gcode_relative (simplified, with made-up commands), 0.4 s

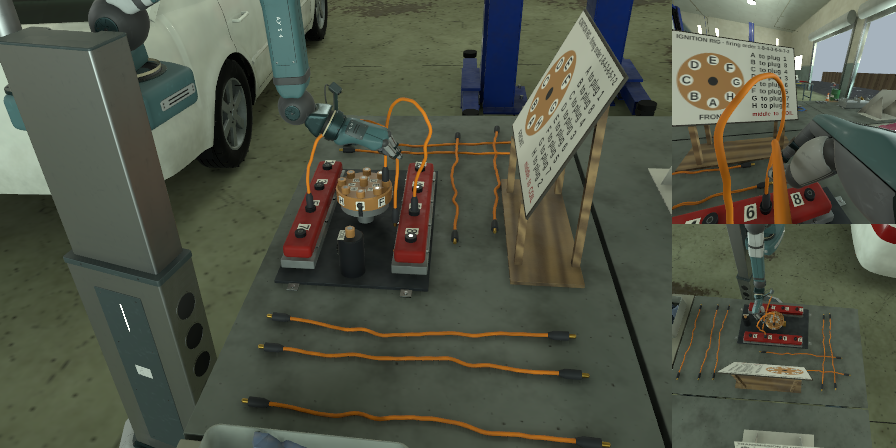R 229 -513 1066, 54 -36 -76, -36 -92 18, 0, tips 17 37 125, 18 52 126, 7 45 62. Base. Camera -868 -917 1660, 75 38 -55, 41 -91 -7

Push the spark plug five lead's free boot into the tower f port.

G91 G1 X-35.2 Y7.3 Z33.8 A0.1 B-1.1 C-4.1 S0.6
